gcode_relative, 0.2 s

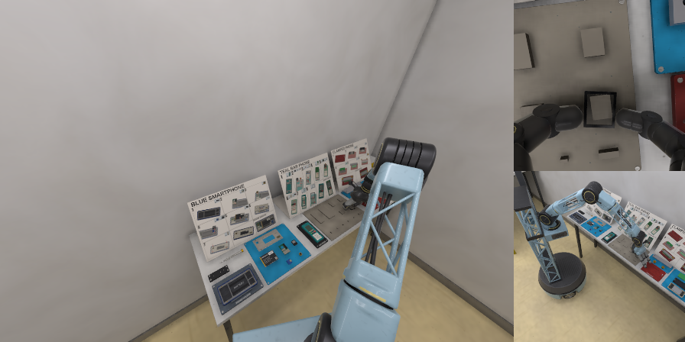R 689 -524 837, 21 3 -98, 20 -98 1, 36, tips 0 -31 158, 30 119 162, 0 29 160, -30 124 157. Base. Camera 27 189 1635, 82 -13 -56, -16 -99 0

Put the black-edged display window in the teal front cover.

G91 G1 X0.0 Y-0.2 Z-0.4 A0.0 B0.0 C0.0 S25.0
M100 (thumb) 0.0 5.2 -0.7
M100 (middle) 0.0 -4.7 0.0
